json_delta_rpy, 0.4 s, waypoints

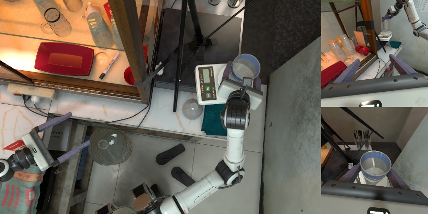R 345 -759 304, 50 -65 -57, -79 -61 -1, 92. L 464 -146 251, 9 -93 -36, -100 -10 0, 114. Camera 225 -353 1136, 18 -10 -98, -50 -87 0

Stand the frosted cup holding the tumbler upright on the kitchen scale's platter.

{"right": {"position": {"x": -0.1, "y": -28.4, "z": -24.3}, "rotation": {"roll": -1.1, "pitch": 0.0, "yaw": -2.5}, "grip": 0.70}, "left": {"position": {"x": 0.0, "y": 0.2, "z": 0.1}}}
